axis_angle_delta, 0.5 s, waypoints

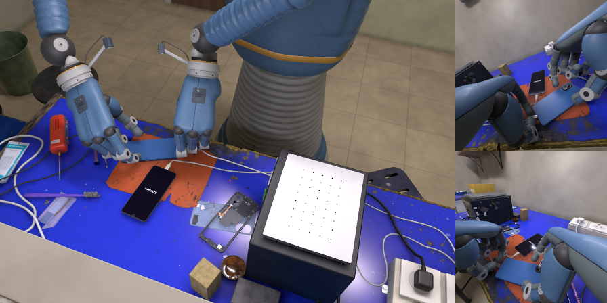R 661 -291 36, -23 45 -87, 90 43 -1, 38, tips 27 31 190, 27 119 192, 11 70 120, -18 64 106. L 605 -167 10, 7 -11 -99, -95 -31 -3, 0, tips 29 -59 176, 33 -88 179, 11 -72 101, -19 -69 90. Camera 1190 153 829, -59 -19 -79, -33 94 2

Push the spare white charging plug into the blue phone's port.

right position: 0.0 0.0 0.0; rotation: -0.45 -0.38 -0.81 0.2; gripper: 3.8; thumb: 0.0 0.0 0.0; index: 0.0 0.0 0.0; middle: 0.0 0.0 0.0; ring: 0.0 0.0 0.0
left position: 0.1 -0.1 0.0; thumb: 0.1 -0.4 -0.2; index: 0.1 0.5 -0.2; middle: 0.0 0.0 0.0; ring: 0.0 0.0 0.0
